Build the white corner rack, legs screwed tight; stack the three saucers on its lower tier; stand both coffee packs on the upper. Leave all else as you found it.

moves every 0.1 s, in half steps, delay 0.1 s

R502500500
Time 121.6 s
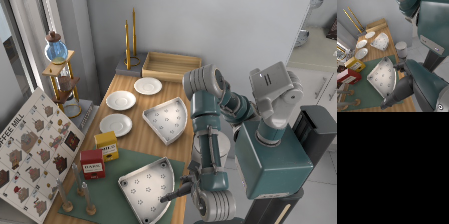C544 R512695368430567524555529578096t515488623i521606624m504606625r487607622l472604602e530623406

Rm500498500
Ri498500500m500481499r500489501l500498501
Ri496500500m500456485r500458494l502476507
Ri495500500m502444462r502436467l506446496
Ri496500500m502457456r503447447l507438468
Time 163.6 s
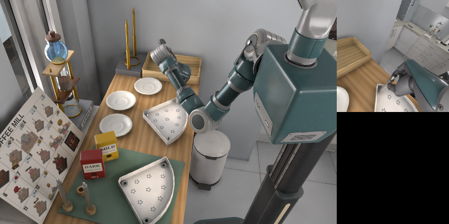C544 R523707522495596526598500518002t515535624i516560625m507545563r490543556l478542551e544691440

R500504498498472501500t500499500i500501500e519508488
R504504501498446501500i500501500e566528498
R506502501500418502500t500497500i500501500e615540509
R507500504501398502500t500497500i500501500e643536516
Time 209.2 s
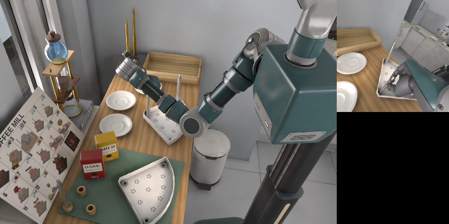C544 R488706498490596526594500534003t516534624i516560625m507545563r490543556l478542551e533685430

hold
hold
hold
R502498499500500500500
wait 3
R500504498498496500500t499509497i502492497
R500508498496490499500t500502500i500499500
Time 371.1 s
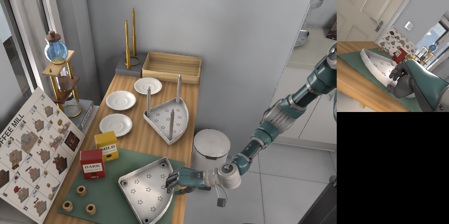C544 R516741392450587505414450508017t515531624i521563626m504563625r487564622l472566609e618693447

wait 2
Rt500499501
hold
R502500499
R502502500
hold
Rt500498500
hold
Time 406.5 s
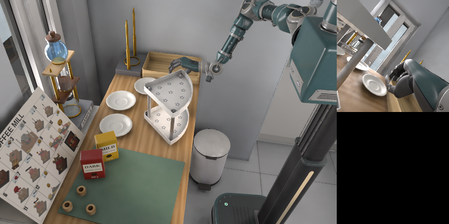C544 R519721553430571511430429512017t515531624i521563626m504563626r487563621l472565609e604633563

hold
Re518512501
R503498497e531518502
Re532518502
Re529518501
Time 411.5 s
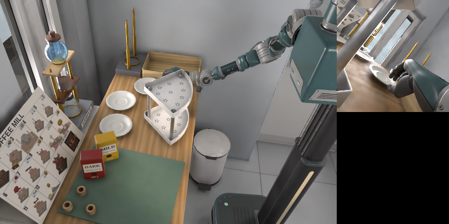C544 R508739554430571511430429512017t515531624i521563626m504563626r487563621l472565609e625676540

R494506499
R494506499e480494505
R495508497e478494507
R496508499e480494505
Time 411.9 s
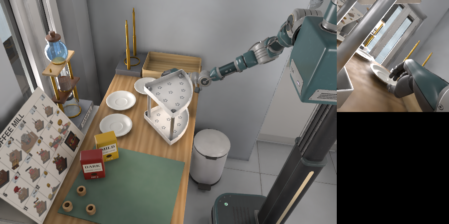C544 R507741554430571511430429512017t515531624i521563626m504563626r487563621l472565609e623676540

R499510498e485500500
R500508498e488500499
R502508499e487498501
R502510499e484496504
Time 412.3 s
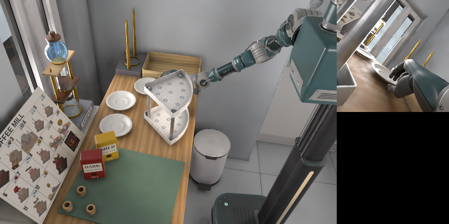C544 R506743554430571511430429512017t515531624i521563626m504563626r487563621l472565609e620676540

R500510498e482494506
R501510496e480494505
R503496497t500497501e502500499
Re509504496
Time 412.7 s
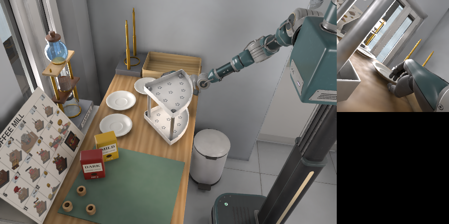C544 R506745554430571511430429512013t515535623i521563626m504563626r487563621l472565609e617675541

Rt500495502
Rt500496501
hold
Rt500495501
R499498498
R492498498
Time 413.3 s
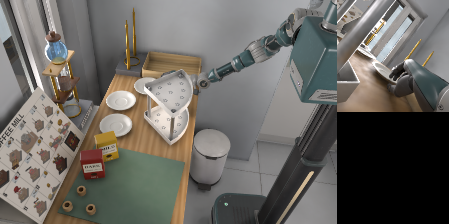C544 R506744554430571511430429512015t515532624i521563626m504563626r487563621l472565609e618675541

R486498498
R481500501t501495501e468492504
R477500500e463486509
R477500502e460484510
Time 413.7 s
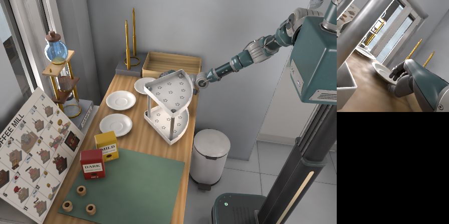C544 R503744555430571511430429512017t515531625i521563626m504563626r487563621l472565609e614674541

R479500501e461486507
R481500501e464484505
R485500500t499496500e466486504
R490500499e472488503
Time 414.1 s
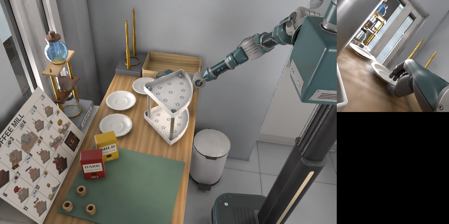C544 R499744555430571511430429512017t516531625i521563626m504563626r487563621l472565609e609672543

R494500500e481492501
hold
hold
hold
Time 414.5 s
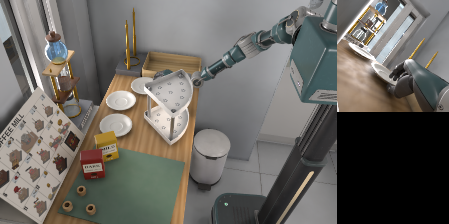C544 R497744556430571511430430512017t516531624i521563626m504563626r487563621l472565609e605670543

Rt499497501i500494500m500494500r500495500l500495500
Rt499498501
Ri500494500m500494500r501495500l500495500
Rt499498500i500494499m500494499r501495500l500495500
Ri500494500m500494500r500495500l500495500
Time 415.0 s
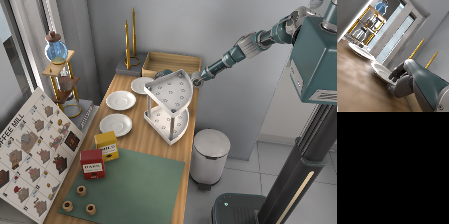C544 R497744556431571511430430512011t516531624i521557626m504557626r487558621l472560609e605670543

Ri500494500m500495500r500495500l500494500
Rt500509498i500496498m500499499r500494500l500494500
R501498496t502522493i499490495m500497497
Rt504535484i499485491m501494495r501495498
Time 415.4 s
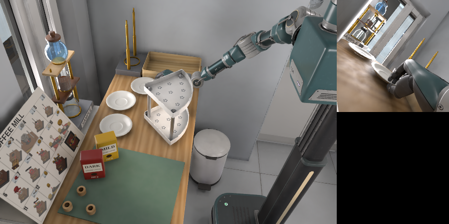C544 R497744556431571511430430512005t515532624i521551626m504551625r488553622l472554609e605670543

Rt504536481i498484490m501492495r501493497
R505484495t504535482i499481490m501490495r501492496l501499500
R510460494501500502500i501480490r501494497l501498500
R515438489500500506500r501494497
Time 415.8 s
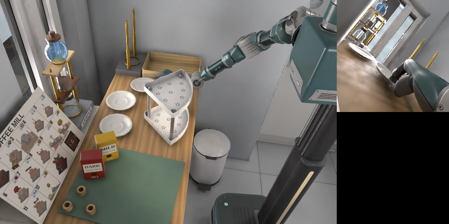C544 R497742555430571511430429512000t516538623i521551624m505550624r487550621l472551609e608668545

R518426486501500511500t503533482i498479489
R525418484504498516500i498477488r501496498
R531408483507498522500t502530484i498476487
R542400482508496527500
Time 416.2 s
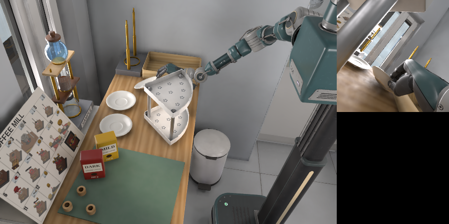C544 R501730553426566512435425510000t517541622i520553625m506551624r488549620l473549609e614664551

R552394476508492527500i499474486m499489494r500498499
R559394470507490522500
R565396465505490520500
R570404460506490516500
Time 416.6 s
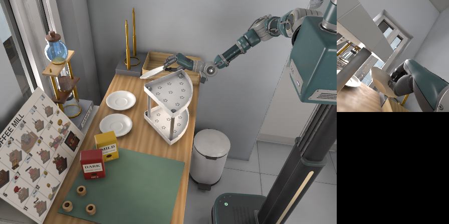C544 R512707548415551511449414503000t517541622i520553625m502550624r488548620l473549609e626648561

R577412456505490512500t501528485i499474485m503491495
R585422451504492509500
R590430447504492507500
R597442444507494506500
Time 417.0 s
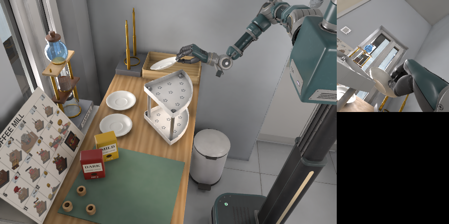C544 R525691541411545508454411498000t517541622i520553625m503550624r488548620l473549609e629634566

R601452443509494504500t500528485m502490493r500499500
R606460442509496504500
R607466443509496504500
R611478444508498502500
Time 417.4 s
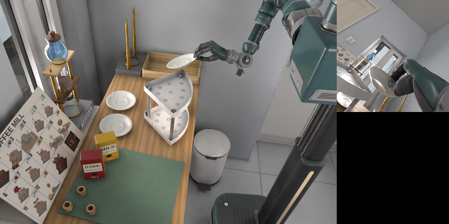C544 R548680529410543508457410492000t518541622i520553625m507551624r488548621l473549609e627615568

R612492442508498500500t499528485i498474485
R606514440508500500500
R598538438509500498500
R578564437506498500500
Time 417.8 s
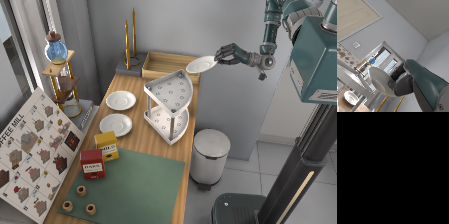C544 R569679518410542510457411487000t518541622i521552625m507551624r488548621l473549609e631619568

R554584433506496501500
R526600430505496503500t498527486m498488493e555626462
R502604428507496504500e543624453
R483602430505498503500e529620443
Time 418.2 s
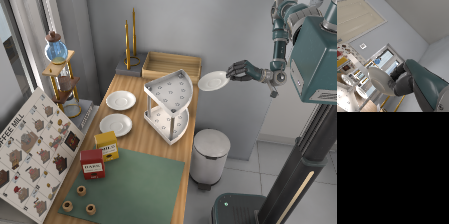C544 R578696506409541510458411482000t517541622i521552625m505551625r488549621l473549609e642643561

R470598431506500501500
R465590435
R463578443504502499500
R466564454503502497500
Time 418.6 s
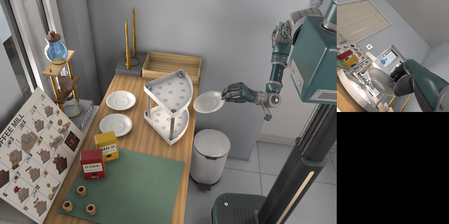C544 R573715492409539512460411479000t517541622i521552625m503551624r488549621l473549609e644664548

R471552462
R478536472501500496500
Rt498527486i497474485
hold
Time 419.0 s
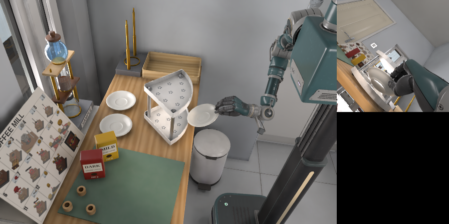C544 R567724486409540513458412478000t517541622i521552625m503551624r488549621l473549609e643671542

hold
hold
R473498501500504502500
R445498507498508501500t497527486m502488492
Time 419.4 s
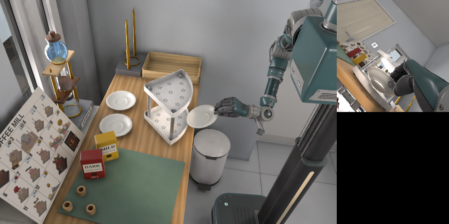C544 R567725486410541513457412478000t517541622i521552625m503551625r488549621l473549609e643672542

R421496509498512501500
R419496510496512501500
R419496510498510501500
R423498509498508501500
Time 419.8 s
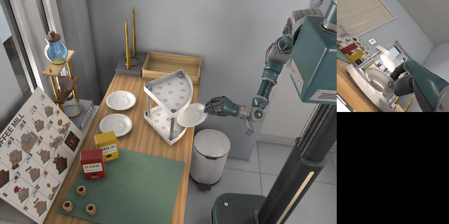C544 R552724488411541519456412484000t516540622i522551625m509552625r488549621l473549609e637676539

R430500509498508501500
R438502507
R445504507
R451506506t498527486m496486491
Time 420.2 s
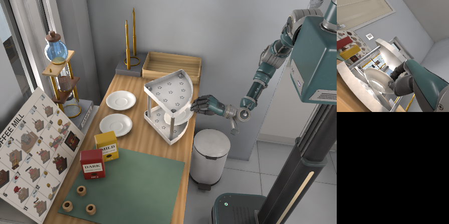C544 R538725490411540522456411486000t516540622i522551625m509552625r488549621l473549609e631679536

R455508505
R460510504
R468516502
R479522501
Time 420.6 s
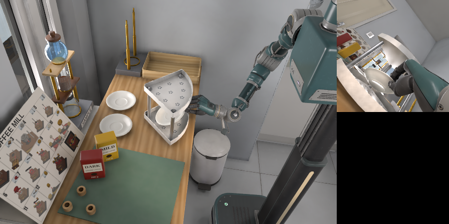C544 R529727491411540522456411486000t516540622i521551625m506552625r488549621l473549609e627681534

R488526499
R494524500499502498500
R500518500490502489500t499527487i497475485m499485490
R504512501483500477500
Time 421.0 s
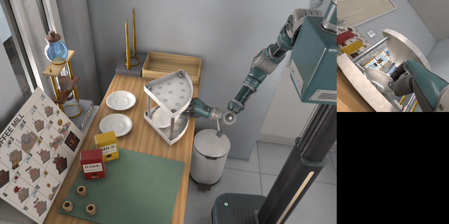C544 R526732491411541522456411487000t515540622i521551625m506552625r487550621l473549609e624683531

R504510499477500469500
R505512497475502467500t501529486m501487492
R505514497477504467500
R505516495479502468500
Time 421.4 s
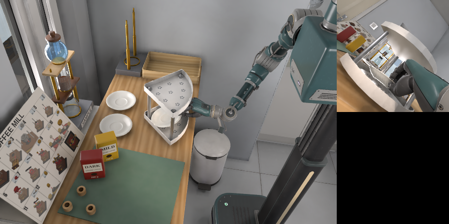C544 R527735492421559517440420499000t514538623i521549624m504550624r488549621l473549609e627681534

R505516497483502471500t501531484m501490494r500499500
R504514499487502476500e497490514
R504512499492504483500t502533483i498478487e496494509
R505510497494502490500
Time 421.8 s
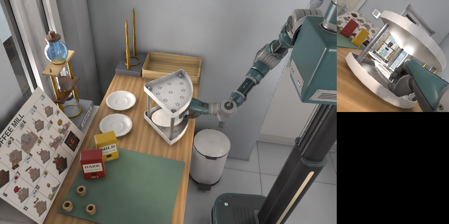C544 R528739491436576510424435509000t514536624i521548623m503549623r487549621l473549609e628679537

hold
R504506499499500496500
hold
hold
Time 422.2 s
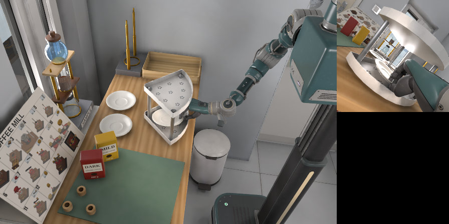C544 R528739491438578509423437511000t514536624i520548623m503549623r487549621l473549609e628679537

R502504499t501527488i499484491m502493496r500499500
R500502498t500510497i500494498m501498499r500499500
R500500500t500499500i500501500m500501500r500501500
R500498500t500499500i500501500m499502500r500501500l500502500
R502494499t500498499i500502499m499503500r500502500l500503500
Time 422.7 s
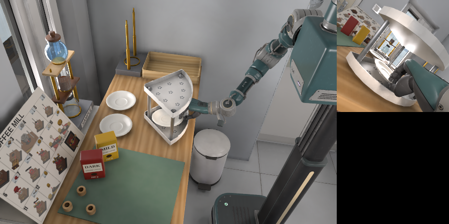C544 R528739491439578509422438511000t514534624i521549624m504550623r487550622l473549609e627679537

R509492498i500502500m499503500r500502500l500504500
R517488496t500495500i500508501m499507501r500505500l500506500
R526486496t500494500i500510501m500509501r500510500l499512500
R533480492t500494501i500509501m501508501r501511499l500510500
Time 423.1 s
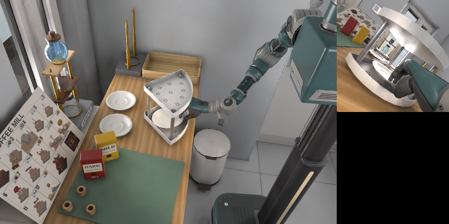C544 R529738491439579509422438511006t514533623i521552624m502554623r487553622l473554609e628678538

R539478491m502505501r500508500l500508500
R548476491t501496501i500503501r500503500l500504500
R556472492t501497501m501501501
R559462494499502498500t501502501
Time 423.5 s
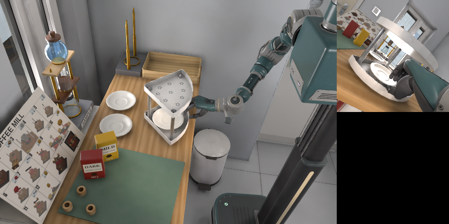C544 R538733490439579509422438511020t515527624i521562625m504562625r487563621l472565609e635674541

R558452500497506495500t500504500e525464531
R546434520495510495500e518448544
R537420542498510493500e510430556
R521414571502510492500e501406570
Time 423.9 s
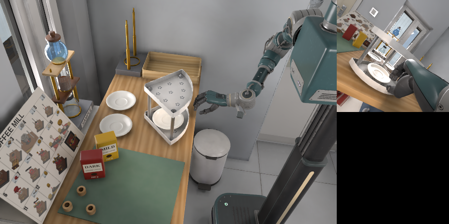C544 R549722493442581510421441517017t515530625i521562625m504562625r487563621l472565609e639664549

R510414589506508491500e487382575
R493416601508504494500e471358575
R480418602507500496500
R462422600504496501500
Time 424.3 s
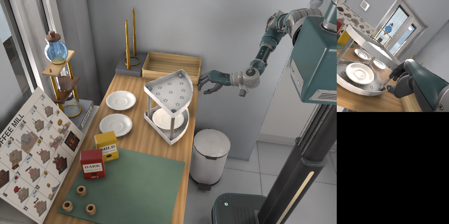C544 R550707509447583515418445518017t515530624i521562625m504562625r487563621l472565609e636646561

R447424594499494506500
R430438587498492508500
R420454581499492506500
R411474564497488503500
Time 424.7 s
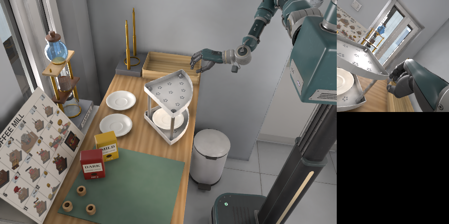C544 R540693528445582513419443515017t515530624i521562625m504562625r487563621l472565609e627615568

R405492550496482499500
R397512546497476497500
R393526549499470496500
R393528539498464500500
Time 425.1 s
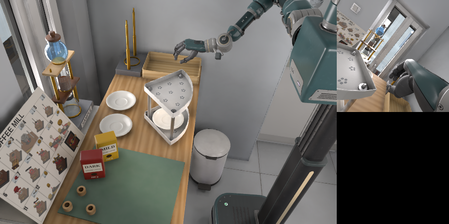C544 R518692541444583502417444505017t515530624i521562625m504562625r487563621l472565609e627623568

R399524524499462504500
R404520511498462508500e466690430
R408510495496458516500e435686405
R415496476494458523500e409646403
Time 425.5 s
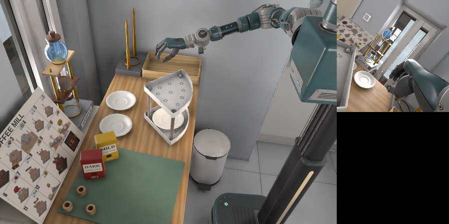C544 R499696546444582488419443486017t515530624i521562625m504562625r487563621l472565609e624648561

R430486468496464526500e406590422
R452484471497474522500e426544450
R478488482
hold
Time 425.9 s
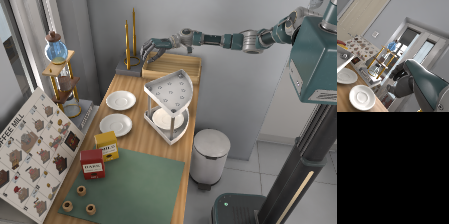C544 R483693540436571469436429469017t515530624i521562625m504562625r487563621l472565609e606669545

hold
hold
hold
R501506496
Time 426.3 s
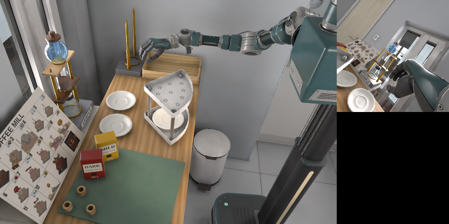C544 R483693540436571469436429469017t515530624i521562625m504562625r487563621l472565609e606669545

R503516497e495520497
R503530497e496536499
R502544499e496548499
R502554499e495550497
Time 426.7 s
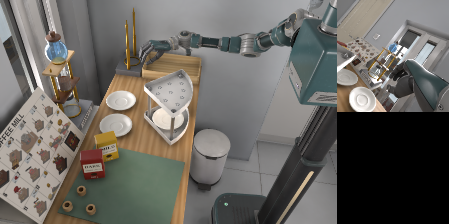C544 R483698540436571469436429469017t515530624i521562625m504562625r487563621l472565609e606675544

R502556499e493550494
R503550497e495548497
R503542497e496546499
R503540497e496544499
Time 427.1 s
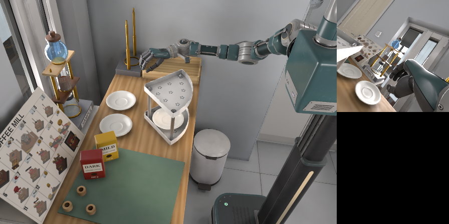C544 R483708540436571469436429469017t515530624i521562625m504562625r487563621l472565609e606682544

R502540499e496542499
R500540498e494542499
R501542496e496544499
R503542497e496544499
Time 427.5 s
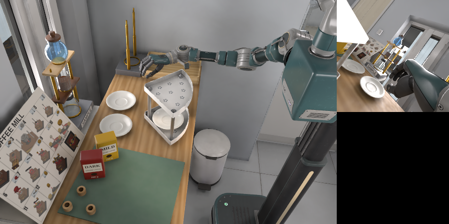C544 R483717540436571469436429469017t515530624i521562625m504562625r487563621l472565609e606691544

R503540497e496544499
R502538499e496542499
R503534497e498540501
R502522499e499532506
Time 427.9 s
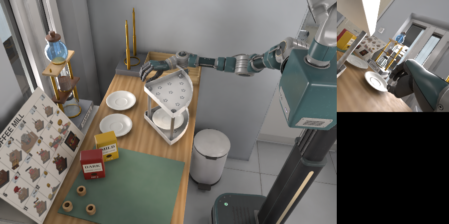C544 R483725540436571469436429469017t515530624i521562625m504562625r487563621l472565609e606700544

hold
hold
hold
hold
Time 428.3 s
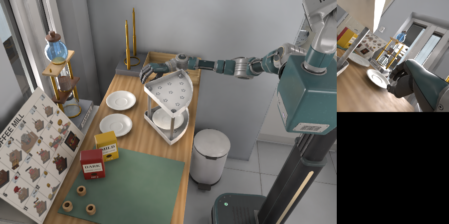C544 R483728540436571469436429469017t515530624i521562625m504562625r487563621l472565609e606704545

hold
R485518492
R470538486
R458550477
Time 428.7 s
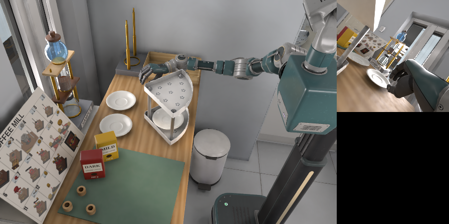C544 R481730540436571469436429470017t515530624i521562625m504562625r487563621l472565609e605704544

R461544476
R476528480
hold
R502498499
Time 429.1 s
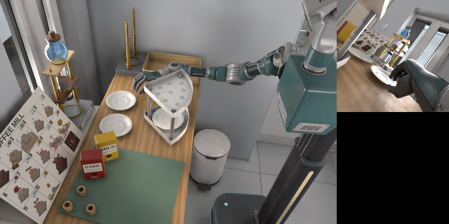C544 R474738536436571469436429469017t515530624i521562625m504562625r487563621l472565609e595707537

hold
hold
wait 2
R500498494
R496500491
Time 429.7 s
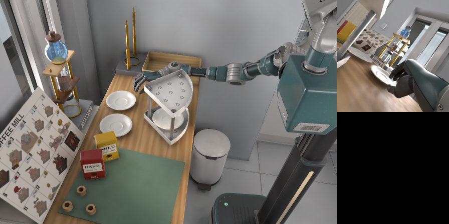C544 R474738536436571469436429469017t515530624i521562625m504562625r487563621l472565609e595707537

R495502488
R495502488
R495504488
R494506492
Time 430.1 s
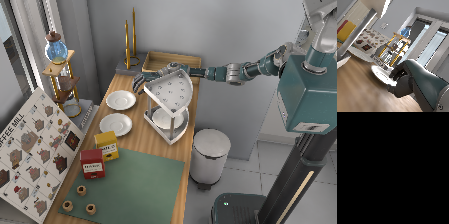C544 R473739535436571469436429469017t515530624i521562625m504562625r487563621l472565609e594707536

R495508495
R497508495
R499508496
R501508496
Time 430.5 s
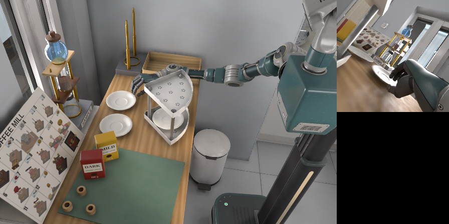C544 R472740534436571469436429469017t515530624i521562625m504562625r487563621l472565609e592708534

R501510496
R501510496
R502510499
R502510499
